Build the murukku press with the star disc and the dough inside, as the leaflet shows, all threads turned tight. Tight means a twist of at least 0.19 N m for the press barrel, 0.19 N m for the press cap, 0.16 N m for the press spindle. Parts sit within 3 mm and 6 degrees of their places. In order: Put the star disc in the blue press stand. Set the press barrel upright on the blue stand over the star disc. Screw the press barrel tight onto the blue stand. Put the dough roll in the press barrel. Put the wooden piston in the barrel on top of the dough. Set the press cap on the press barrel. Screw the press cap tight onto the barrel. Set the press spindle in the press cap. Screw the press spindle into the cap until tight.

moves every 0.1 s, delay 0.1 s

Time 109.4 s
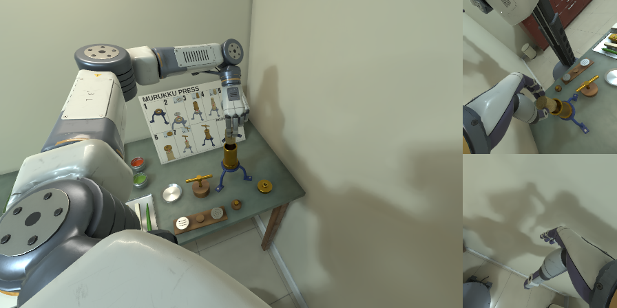C547 R575541246500600500593500537096t515488623i521606624m504606625r487607622l472604602e583486159 L497604374500600500481500598027t516476624i523434625m507434625r490458559l478459554e434546350 E539547

L500507500
L500510499
L500512499
L500514499
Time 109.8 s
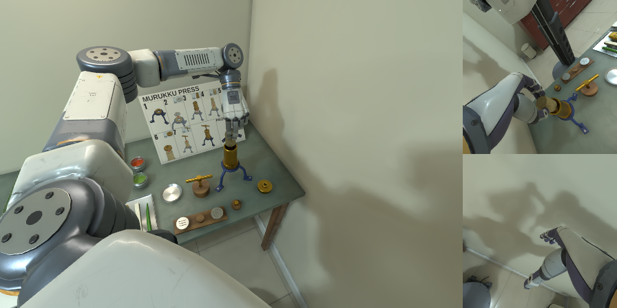C547 R575541246500600500593500537096t515488623i521606624m504606625r487607622l472604602e583486159 L497607374500600500481500598027t516476624i523434625m507434625r490458559l478459554e434547350 E539547

L500515500
L499514500
L500514500
L500514500
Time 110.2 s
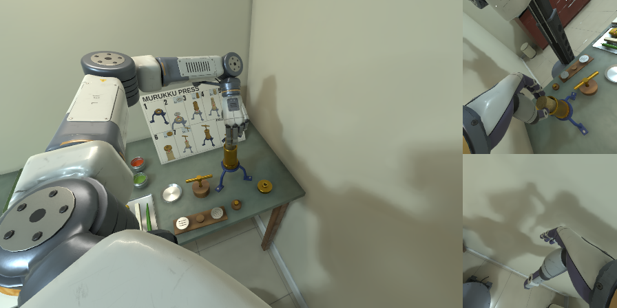C547 R575541246500600500593500537096t515488623i521606624m504606625r487607622l472604602e583486159 L497613374500600500481500598027t516476624i523434625m507434625r490458559l478459554e434550351 E539547

L500513500
L500511500
L500508500
L500505500
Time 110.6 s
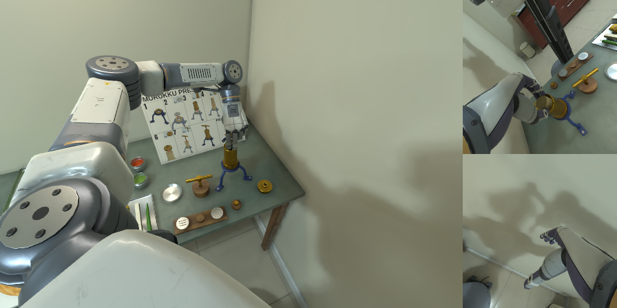C547 R575541246500600500593500537096t515488623i521606624m504606625r487607622l472604602e583486159 L497619374500600500481500598027t516476624i523434625m507434625r490458559l478459554e435552351 E539547

hold
hold
Lt500496500m500502500
L500500500500501500500t500499500i500501500m500501500
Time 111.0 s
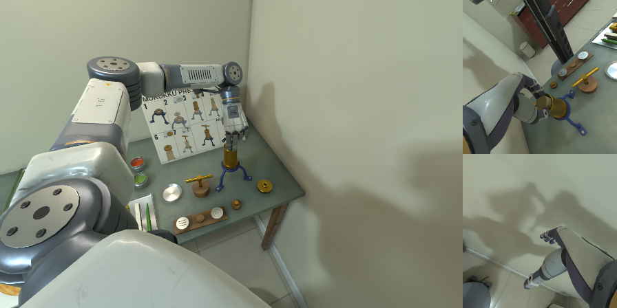C547 R575541246500600500593500537096t515488623i521606624m504606625r487607622l472604602e583486159 L497619374500600500481500598027t516476624i523434625m507434625r490458559l478459554e435553351 E539547

Lt500501500i500499500m500499500e502496502
L500499500t500503500i500496500m500497500
L500495500t500505500i500494500m500494500
L500490499500499500500t500503500i500493500m500494500r500500501l500500501
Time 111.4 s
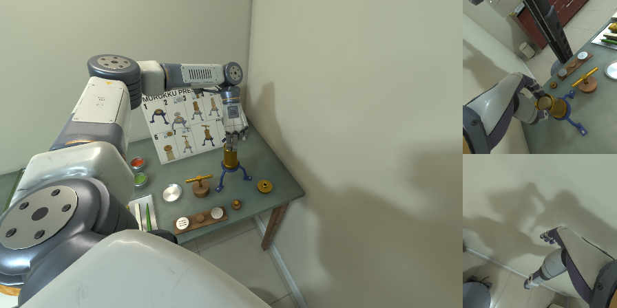C547 R575541246500600500593500537096t515488623i521606624m504606625r487607622l472604602e583486159 L497619374500600500482500598032t515479625i523432625m507432626r490458559l478459554e436552351 E539547

L500483497500497500500t500501500r500502503l500501502
L501480494500493500500r500502503l501501504
L503484486500487500500r500502503l501501504
L503493478500481500500r500500502
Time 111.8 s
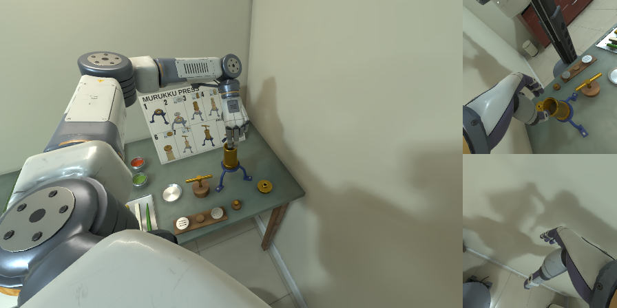C547 R575541246500600500593500537096t515488623i521606624m504606625r487607622l472604602e583486159 L498612372500600500475500597040t515481625i523426625m507427626r490460562l479461557e433550350 E539547

L504504472500476500500r500500502
L504511471500474500500r500500502l500500501
L504518471500474500500e473502486
L504522471500474500500r500500501
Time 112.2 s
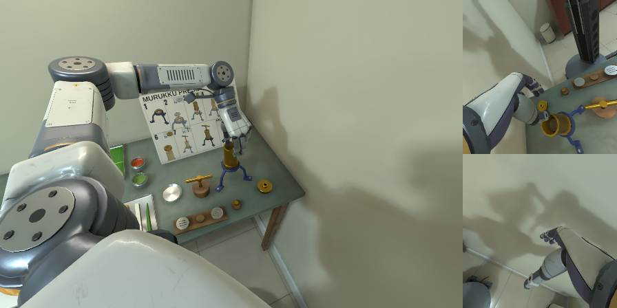C547 R575541246500600500593500537096t515488623i521606624m504606625r487607622l472604602e583486159 L499615361500600500444499583040t515481625i523426625m507426626r490460565l479461559e422550346 E539547

L505526472499475500500
L504530473499476500500
L504533475500478500500
L504536477500480499500
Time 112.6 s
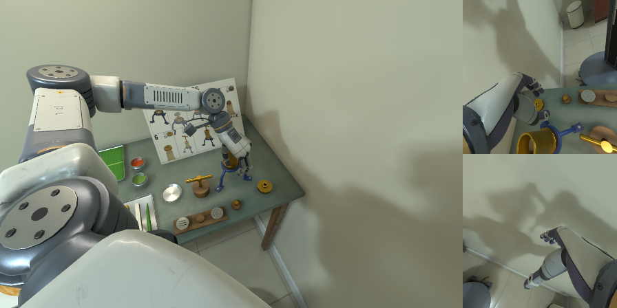C547 R575541246500600500593500537096t515488623i521606624m504606625r487607622l472604602e583486159 L501626349499600499419499559040t515481625i523426625m507426626r490460565l479461559e412552341 E539547

L503540479500482499500
L503543483500484499500
L502541487500489500500e508507505
L501536492500493500500
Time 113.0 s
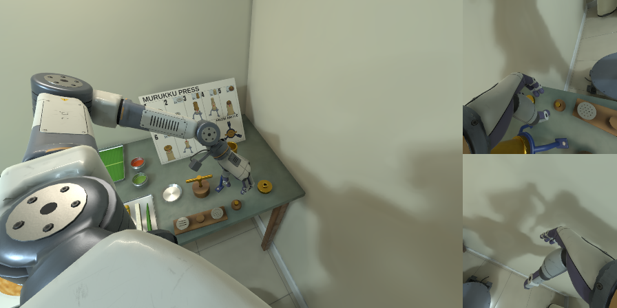C547 R575541246500600500593500537096t515488623i521606624m504606625r487607622l472604602e583486159 L503643341499600499407500537040t515481625i523426625m507426626r490460566l479461559e410556339 E539547

L501526497
L500518498
L500509500501499500500
hold
